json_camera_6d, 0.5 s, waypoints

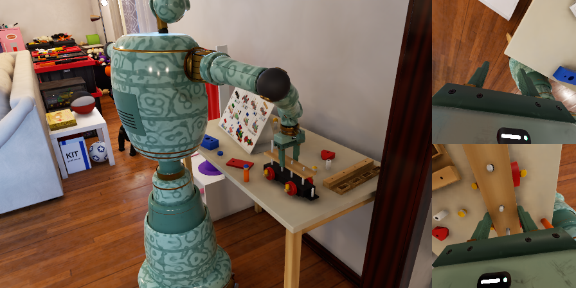R 279 66 1250, 8 91 42, -88 26 -40, 55. L -239 -257 1825, 6 90 42, 69 27 -67, 62. Base. Camera 711, -6 -90 -43
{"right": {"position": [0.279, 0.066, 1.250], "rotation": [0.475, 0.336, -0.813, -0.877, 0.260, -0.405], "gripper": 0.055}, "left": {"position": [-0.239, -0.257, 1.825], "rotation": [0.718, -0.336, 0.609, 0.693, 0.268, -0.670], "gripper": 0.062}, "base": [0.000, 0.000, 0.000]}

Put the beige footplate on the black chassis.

{"right": {"position": [0.281, 0.111, 1.269], "rotation": [0.467, 0.338, -0.817, -0.881, 0.257, -0.398], "gripper": 0.045}, "left": {"position": [-0.239, -0.257, 1.826], "rotation": [0.719, -0.335, 0.609, 0.693, 0.268, -0.670], "gripper": 0.062}, "base": [0.000, 0.000, 0.000]}
